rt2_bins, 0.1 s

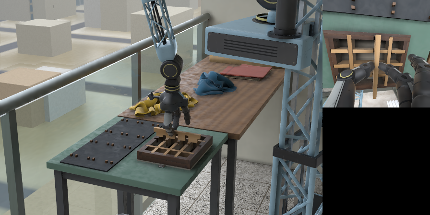R 538 -92 89, 7 -12 -99, 26 -96 13, 5, tips 0 -15 175, 30 94 176, 0 13 177, -30 94 176. Camera -656 1460 856, 59 -74 -32, -78 -63 0

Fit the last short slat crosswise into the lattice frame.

0 128 128 128 128 128 128 255 128 128 128 128 128 128 128 128 128 128 128 128
